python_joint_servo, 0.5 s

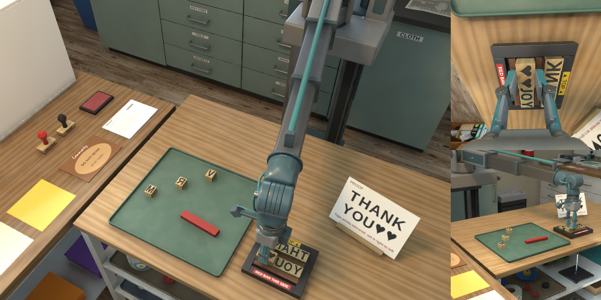R joints -11 87 242 240 0 -87 101, 974 178 52, 0 0 -100, -100 -1 0, 29. Torso joints 696. Camera 1484 329 997, -60 -32 -73, -47 88 0
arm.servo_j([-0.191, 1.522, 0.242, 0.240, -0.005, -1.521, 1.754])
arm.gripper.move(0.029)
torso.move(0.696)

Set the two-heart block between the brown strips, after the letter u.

arm.servo_j([-0.191, 1.507, 0.242, 0.240, -0.003, -1.506, 1.753])
arm.gripper.move(0.021)
